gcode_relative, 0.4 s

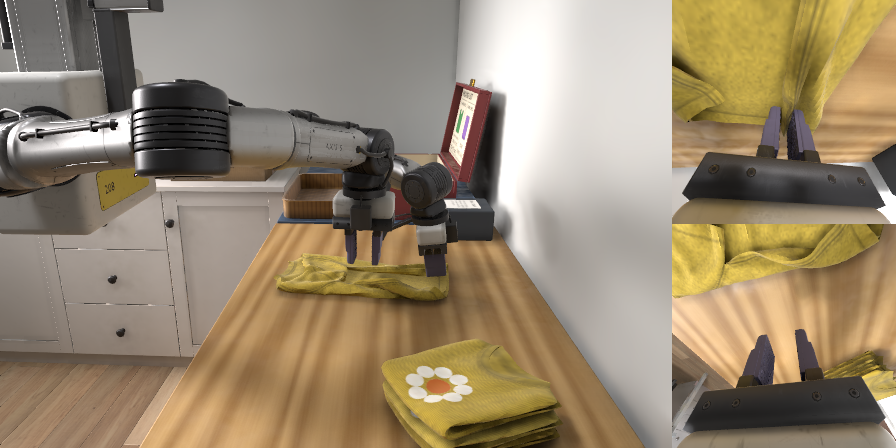R 561 -156 112, 0 0 -100, 99 -12 0, 29. L 700 4 24, 15 7 -99, 11 99 8, 13. Base. Camera 575 -971 427, -7 95 -31, 100 7 -1

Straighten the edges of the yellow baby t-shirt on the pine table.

T2 G91 G1 X-0.1 Y-2.7 Z0.1 A-1.7 B1.1 C0.0 S13.1
